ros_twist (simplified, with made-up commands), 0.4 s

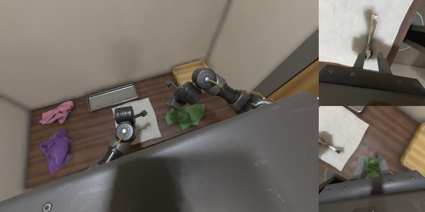R 440 -206 160, 42 16 -89, 65 -74 17, 32. L 386 34 61, 0 -1 -100, -100 4 0, 32. Base. Camera 110 -22 820, 43 -16 -89, -34 -94 0

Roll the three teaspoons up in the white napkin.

right_twist: {linear: {x: -0.050, y: 0.061, z: -0.038}, angular: {x: -0.24, y: 0.24, z: 0.57}}
right_gripper: {position: 0.032}
left_twist: {linear: {x: -0.017, y: 0.032, z: 0.002}, angular: {x: 0.00, y: 0.00, z: 0.00}}
left_gripper: {position: 0.032}
cmd_vel: {linear: {x: 0.000, y: 0.000}, angular: {z: 0.000}}
